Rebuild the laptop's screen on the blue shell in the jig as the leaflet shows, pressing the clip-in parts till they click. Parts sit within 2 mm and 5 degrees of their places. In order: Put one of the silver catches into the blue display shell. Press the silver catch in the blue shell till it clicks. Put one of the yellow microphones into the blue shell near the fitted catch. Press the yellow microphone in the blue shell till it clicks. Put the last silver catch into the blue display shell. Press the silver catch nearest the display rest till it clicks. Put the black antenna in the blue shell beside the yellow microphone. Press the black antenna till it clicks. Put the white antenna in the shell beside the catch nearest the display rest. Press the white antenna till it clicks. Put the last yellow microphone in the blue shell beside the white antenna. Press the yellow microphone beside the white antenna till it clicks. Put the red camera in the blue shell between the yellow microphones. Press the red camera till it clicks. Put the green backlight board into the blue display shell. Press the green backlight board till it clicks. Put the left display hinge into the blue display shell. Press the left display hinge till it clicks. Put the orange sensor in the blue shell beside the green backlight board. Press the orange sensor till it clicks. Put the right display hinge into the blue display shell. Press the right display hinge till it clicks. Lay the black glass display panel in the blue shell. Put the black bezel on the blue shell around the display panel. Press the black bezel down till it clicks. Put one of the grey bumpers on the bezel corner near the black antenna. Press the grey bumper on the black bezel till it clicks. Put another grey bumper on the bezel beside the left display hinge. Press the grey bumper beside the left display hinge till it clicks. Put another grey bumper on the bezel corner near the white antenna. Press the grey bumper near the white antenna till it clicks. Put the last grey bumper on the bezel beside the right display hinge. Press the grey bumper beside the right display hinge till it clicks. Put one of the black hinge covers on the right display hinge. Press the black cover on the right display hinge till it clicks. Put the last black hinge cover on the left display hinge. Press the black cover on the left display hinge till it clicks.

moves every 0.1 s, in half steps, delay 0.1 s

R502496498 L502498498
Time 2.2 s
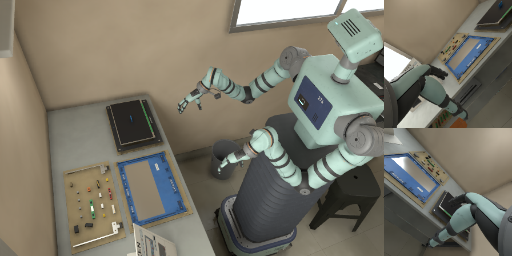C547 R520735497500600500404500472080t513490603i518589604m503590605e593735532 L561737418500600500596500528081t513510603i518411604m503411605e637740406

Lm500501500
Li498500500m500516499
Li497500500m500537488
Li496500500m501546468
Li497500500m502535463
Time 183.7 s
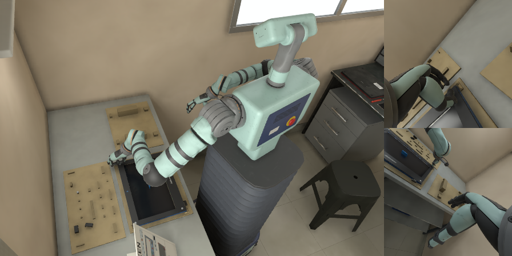C547 R530752513497600500400497493080t513490603i518589604m503589606e617709556 L436790452501600500593499536005t515473591i515447592m506464562e486721396

L460468452t500501500
L444476432t500499498
L437488423
L433494419e482458475
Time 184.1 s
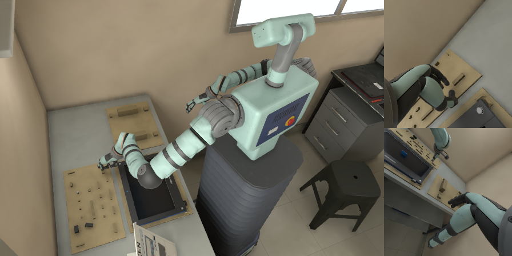C547 R530752513497600500400497493080t513490603i518589604m503589606e617709556 L426786440501600500593499536006t515474592i515447592m506464562e483715389

L431494418
L430496420
L434496421
L443496430
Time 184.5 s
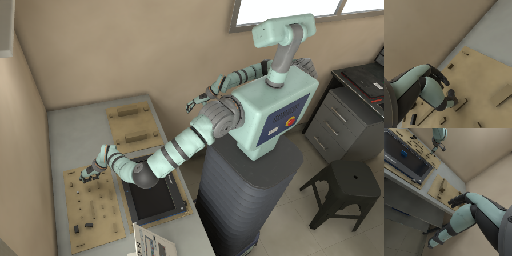C547 R530752513497600500400497493080t513490603i518589604m503589606e617709556 L410786423501600500593499536006t515474591i515447592m506464562e480707385

L454498441
L467502460
L484506478
L496506489
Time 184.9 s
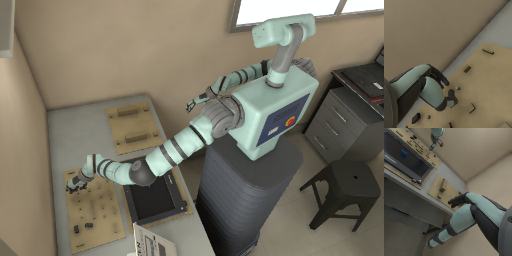C547 R530752513497600500400497493080t513490603i518589604m503589606e617709556 L400787411501600500593499536006t515474591i515447592m506464562e478705387

hold
hold
hold
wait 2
L499506508
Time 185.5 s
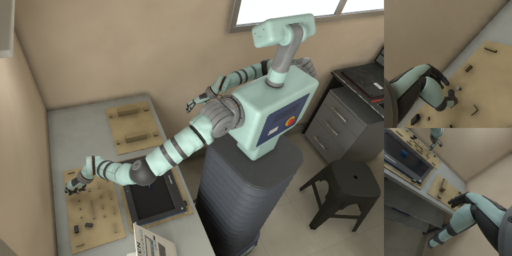C547 R530752513497600500400497493080t513490603i518589604m503589606e617709556 L400788411500600500593500536006t515474591i515447592m506464562e478706387

L495514515
L496516514
L499512506t500498499i501504499
L502508501t500496499i501506499
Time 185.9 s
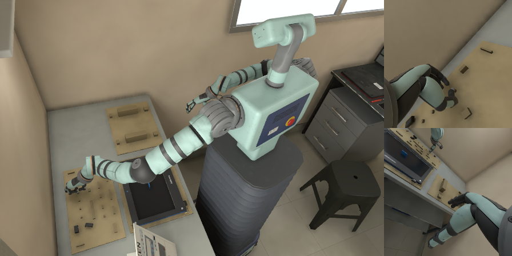C547 R530752513497600500400497493080t513490603i518589604m503589606e617709556 L399791413501600500593499536006t515474591i515447592m506464562e478709392

L503502499
Lt499497500i500505500
Lt499498500i500504500
L503498499t500497500i501505500
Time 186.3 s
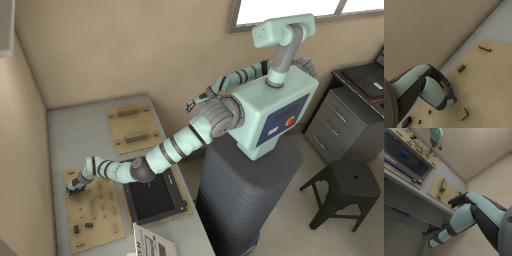C547 R530752513497600500400497493080t513490603i518589604m503589606e617709556 L399792413500600500593500536000t515470591i516454592m506464562e478710393

Lt500499499i500502499
Lt500498499i500502499m500500498
Lt500498499i500502499m500500497
hold
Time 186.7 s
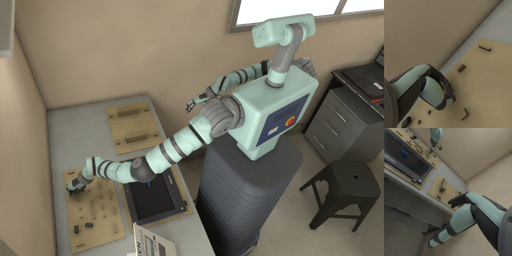C547 R530752513497600500400497493080t513490603i518589604m503589606e617709556 L399793413500600500593500536000t514468590i516457591m506464561e478710393

Lm500500498
Lt500498499m500500498
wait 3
Lt501499500
Lt500502500i499496500m500500502
Lt500505501i499491501
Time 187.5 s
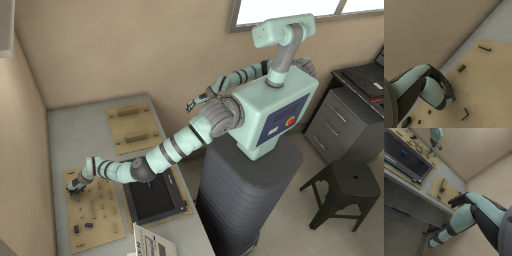C547 R530752513497600500400497493080t513490603i518589604m503589606e617709556 L399793413500600500593500536000t515468590i516458591m506464558e478710393

Lt500506501i499491501
Lm499500502
Lm499500503
Lt500501500
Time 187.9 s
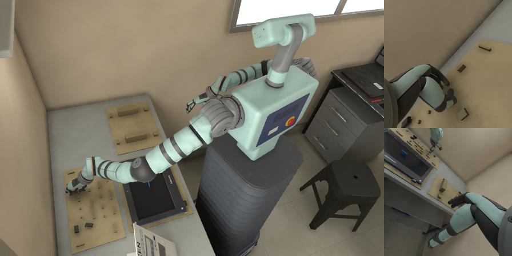C547 R530752513497600500400497493080t513490603i518589604m503589606e617709556 L399793413500600500593500536005t514473591i515448592m505464561e478710393

hold
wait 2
L503484499
L504470500
L507464494
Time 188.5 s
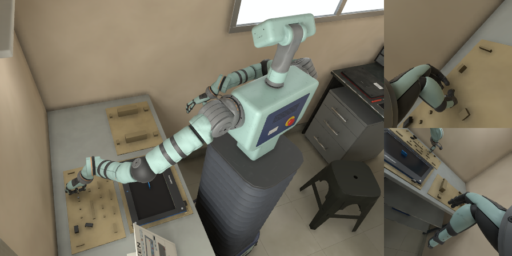C547 R530752513497600500400497493080t513490603i518589604m503589606e617709556 L399790413500600500593500536006t514474591i515448592m505464562e478708391

L510466487
L507484488
L506504492
L503506497
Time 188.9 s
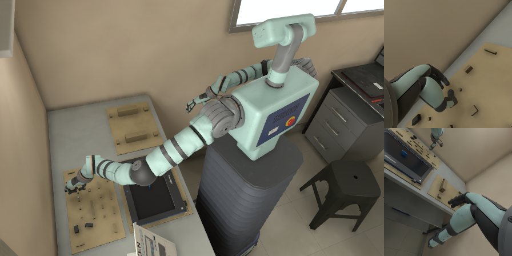C547 R530752513497600500400497493080t513490603i518589604m503589606e617709556 L400787411500600500593500536006t514474591i515448592m505464562e478706387

hold
hold
hold
hold
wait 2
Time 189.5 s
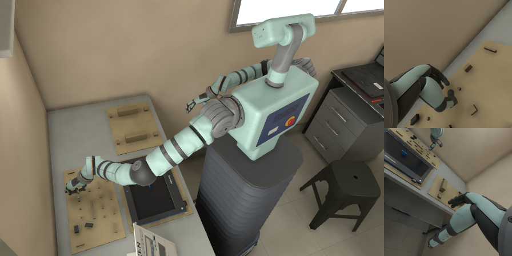C547 R530752513497600500400497493080t513490603i518589604m503589606e617709556 L400788411500600500593500536006t514474591i515448592m505464562e478706387

L509486493
L519474486e502472470
L532458477
L539448469
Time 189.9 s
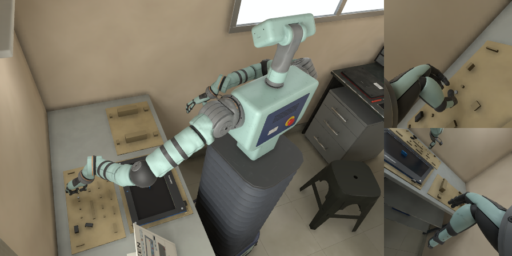C547 R530752513497600500400497493080t513490603i518589604m503589606e617709556 L404783408500600500593500536006t514474591i515448592m505464562e479700381

L541448470
L535454474
L525464482
L517476490
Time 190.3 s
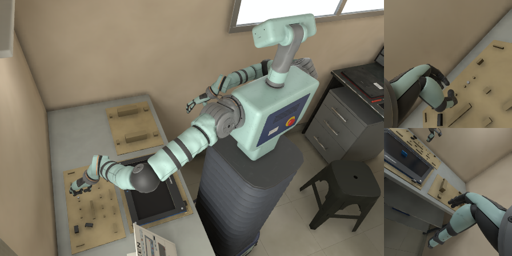C547 R530752512497600500400497493080t513490603i518589604m503589606e617709556 L410775403500600500593500536006t514474591i515448592m505464562e481691373

L509488495
L503494497
hold
hold
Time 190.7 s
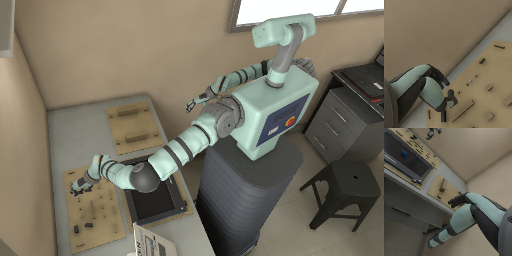C547 R530752513497600500400497493080t513490603i518589604m503589606e617709556 L411773402500600500593500536006t514474591i515448592m505464562e482687370

hold
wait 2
L495508502
L484520506
L472534510
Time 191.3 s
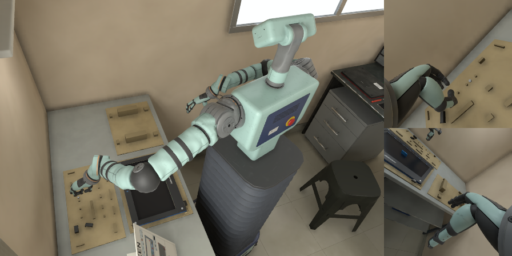C547 R530752513497600500400497493080t513490603i518589604m503589606e617709556 L410775402501600500593499536006t514474591i515448592m505464562e481691372

L466546514
L468548513
L476542509
L487530505
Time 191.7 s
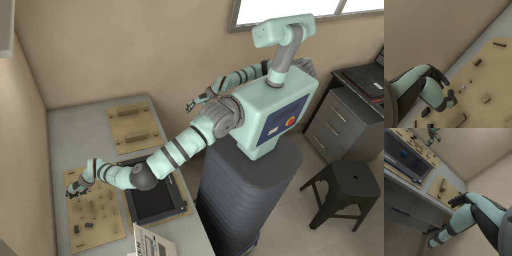C547 R530752513497600500400497493080t513490603i518589604m503589606e617709556 L403785404501600500593499536006t514474591i515448592m505464562e480700380

L497520501
L503508499
hold
hold
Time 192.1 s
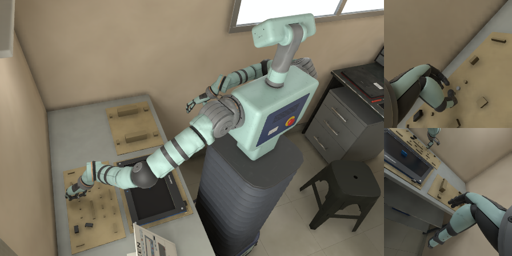C547 R530752513497600500400497493080t513490603i518589604m503589606e617709556 L402789405501600500593499536006t514474591i515448592m505464562e480705384

hold
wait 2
L499506508
L495514515
L499516513
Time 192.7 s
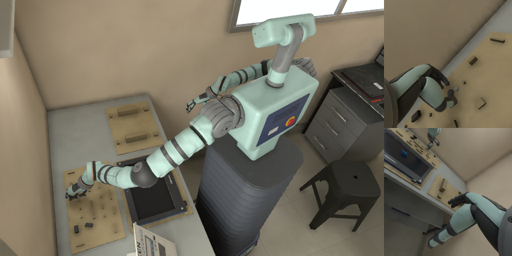C547 R530752513497600500400497493080t513490603i518589604m503589606e617709556 L401791407501600500593499536006t514474591i515448592m505464562e479707387

L502514505t500497500i500503500
L501508503t500494500i500506500
L502502501t500495500
L503498499t500496500i501506500
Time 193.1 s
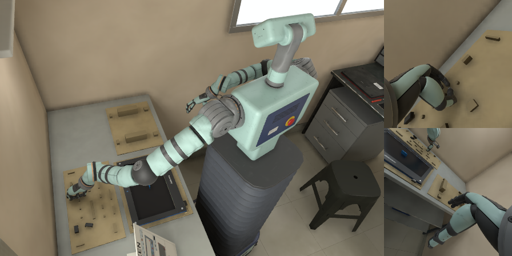C547 R530752513497600500400497493080t513490603i518589604m503589606e617709556 L401794408501600500593499536000t514470591i515451592m505464562e479709389

Lt500502500i500502499
Lt501499498i501503497m500500499
Lm500500498
Lt500497498i500503499m500500497
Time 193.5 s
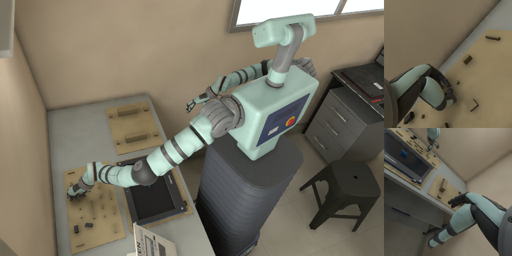C547 R530752513497600500400497493080t513490603i518589604m503589606e617709556 L401794407500600500593500536000t515471590i516453591m505464561e479709390

hold
Lt500497499m500500498
Lm500500498
L503494499
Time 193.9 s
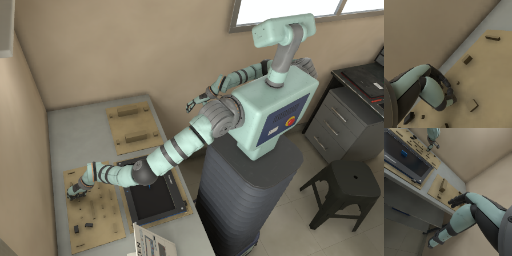C547 R530752513497600500400497493080t513490603i518589604m503589606e617709556 L401794408500600500593500536000t515471590i515453592m505464558e479709389

L503482499
L507466503
L528458516
L548458534
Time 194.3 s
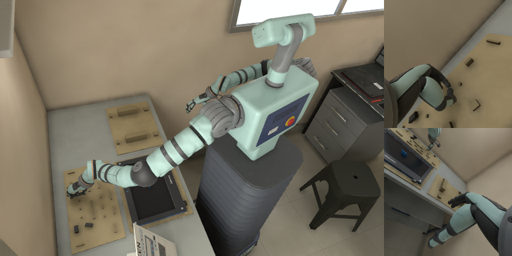C547 R530752513497600500400497493080t513490603i518589604m503589606e617709556 L403789409500600500593500536000t515471590i515453592m505464557e480706384

L569472547e512484468
L582488557e513498480
L587496561
L586498563
